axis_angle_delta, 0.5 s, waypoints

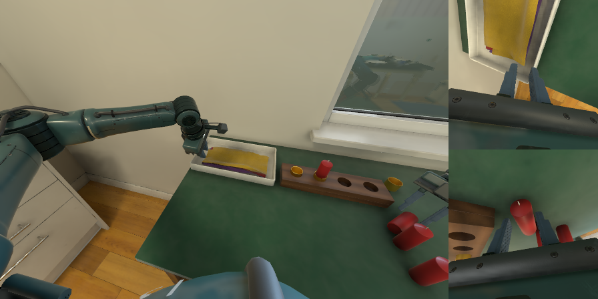R 460 -479 41, -27 42 -86, -83 -56 -1, 41. L 546 174 108, 38 -4 -93, -92 7 -38, 21. Base. Camera 114 16 481, 77 15 -62, 19 -98 0

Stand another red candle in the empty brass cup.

right position: -0.6 0.8 -1.8; rotation: 0.27 0.63 0.73 0.1
left position: 0.0 0.0 0.0; gripper: 2.1
base: 0.0 0.0 0.0
